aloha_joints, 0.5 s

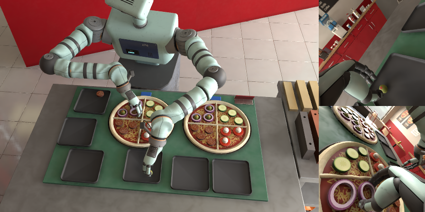R joints 103 44 -76 124 80 -75 79, 436 54 36, 0 0 -100, 60 80 0, 42, tips 13 12 105, 18 66 105, 4 67 106. L joints 109 59 -89 77 95 -61 59, 723 199 62, 0 0 -100, -99 12 0, 26, tips 13 -20 104, 18 -59 106, 3 -58 105. Torso joints 113. Base. Camera 1321 387 1140, -64 -16 -75, -23 97 -1
[1.895, 1.033, -1.549, 1.342, 1.654, -1.058, 1.033, 0.32, 0.013, -0.020, 0.104, 0.018, -0.059, 0.106, 0.003, -0.058, 0.105, 1.804, 0.761, -1.334, 2.171, 1.393, -1.307, 1.383, 0.52, 0.013, 0.012, 0.105, 0.018, 0.066, 0.105, 0.004, 0.067, 0.106, 0.113, 0.000, 0.000, 0.000]

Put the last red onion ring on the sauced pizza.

[1.860, 1.018, -1.555, 1.345, 1.603, -1.023, 1.054, 0.24, 0.013, -0.024, 0.104, 0.017, -0.056, 0.105, 0.004, -0.056, 0.104, 1.802, 0.759, -1.334, 2.169, 1.391, -1.307, 1.383, 0.54, 0.013, 0.011, 0.105, 0.018, 0.067, 0.105, 0.004, 0.068, 0.106, 0.113, 0.000, 0.000, 0.000]
